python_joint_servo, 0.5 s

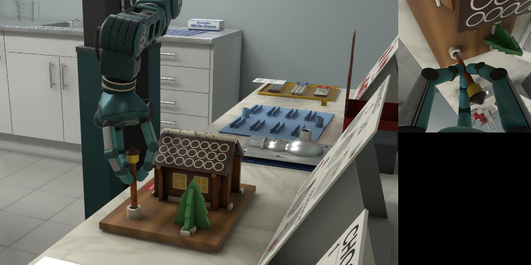R joints 66 29 56 -10 -97 -40, 295 -430 898, 37 -18 -91, 82 -39 42, 7, tips 0 -10 151, 11 6 152, -11 6 152. Torso joints 840. Base. Camera 858 -1068 1234, -53 80 -29, 83 56 2
arm.servo_j([1.147, 0.512, 0.974, -0.177, -1.689, -0.700])
arm.gripper.move(0.007)
arm.move_thumb(0.000, -0.010, 0.151)
arm.move_index(0.011, 0.006, 0.152)
arm.move_middle(-0.011, 0.006, 0.152)
torso.move(0.840)
base.move(0.000, 0.000, 0.000)

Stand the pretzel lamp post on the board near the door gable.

arm.servo_j([1.146, 0.535, 0.858, -0.177, -1.599, -0.681])
arm.gripper.move(0.000)
arm.move_thumb(0.000, 0.002, 0.145)
arm.move_index(-0.010, -0.002, 0.140)
arm.move_middle(0.011, -0.004, 0.138)
